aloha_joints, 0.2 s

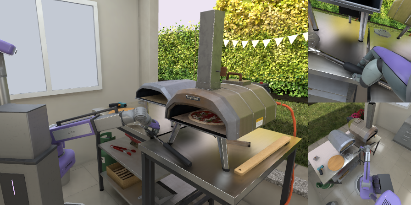R joints 97 107 143 45 -88 -28, 135 -633 25, 40 22 -89, 58 -81 6, 20, tips 15 26 122, 16 62 122, 4 61 124, -13 58 121, -27 60 108. Torso joints 413. Camera -1054 -758 503, 97 8 -23, 9 -100 0
[1.688, 1.860, 0.143, 0.778, -1.539, -0.491, 0.21, 0.015, 0.026, 0.122, 0.016, 0.062, 0.122, 0.004, 0.061, 0.124, -0.013, 0.058, 0.121, -0.027, 0.060, 0.108, 0.413]

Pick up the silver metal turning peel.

[1.717, 1.843, 0.164, 0.891, -1.621, -0.410, 0.06, 0.020, 0.067, 0.102, 0.019, 0.039, 0.115, 0.005, 0.046, 0.117, -0.012, 0.053, 0.119, -0.027, 0.060, 0.107, 0.413]
